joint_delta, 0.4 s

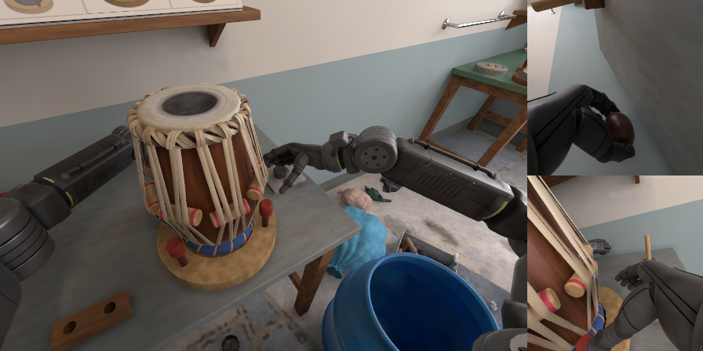R joints 49 68 -46 124 89 -40 58, 472 -127 861, -11 81 -57, 99 14 0, 81, tips 13 -11 103, 18 89 104, 3 90 105, -10 90 102, -24 88 85. L joints 80 19 -88 47 65 -21 -46, 801 140 770, 76 31 -57, -38 92 0, 46, tips 12 -9 105, 18 -66 105, 4 -69 105, -10 -61 102, -23 -62 92. Torso joints 511. Base. Head -14 43. Camera 135 -21 1187, 71 -18 -68, -24 -97 0

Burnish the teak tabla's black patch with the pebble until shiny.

R449499476490475551466500t500500500i500500500m500500500r500500500l500499501 L502501496501503501502485t501467491i499519496m501513497r500502499l500500500 T541 B500500500
